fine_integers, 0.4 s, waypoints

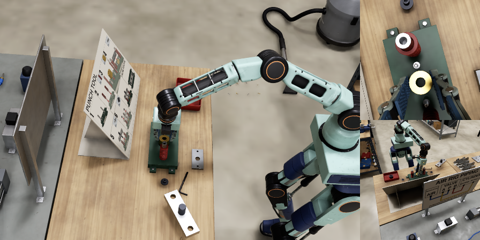R 677 -8 965, 0 -24 -97, -100 3 0, 38. Base. Camera 739 1086 2410, -6 -63 -77, -100 0 8
67749,-809,96508,20644,-21210,2568,3819,0,0,0

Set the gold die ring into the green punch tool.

67576,-813,96445,20568,-21126,2683,82,-2,0,0
